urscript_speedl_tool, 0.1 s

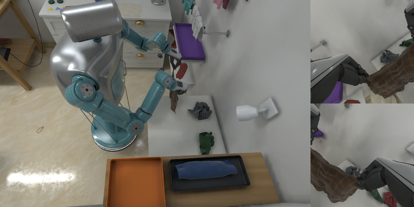R 207 802 560, 8 99 14, 99 -9 6, 0, tips 15 39 125, 21 48 125, 5 46 125. L 194 801 765, 10 99 -13, -99 9 -7, 0, tips 13 -42 125, 23 -48 125, 5 -50 125. Base. Camera 1079, 7 86 51, 100 -8 0

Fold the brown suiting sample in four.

speedl(in_tool([-0.025, 0.025, 0.001, 0.00, 0.00, 0.00]), a=5) # right
rq_move(255) # right
set_thumb([0.000, 0.000, 0.000]) # right
set_index([0.000, 0.000, 0.000]) # right
set_middle([0.000, 0.000, 0.000]) # right
speedl(in_tool([0.017, -0.023, 0.012, 0.00, 0.00, 0.00]), a=5) # left
rq_move(255) # left
set_thumb([0.000, 0.000, 0.000]) # left
set_index([0.000, 0.000, 0.000]) # left
set_middle([0.000, 0.000, 0.000]) # left
set_base([0.000, 0.000, 0.00])
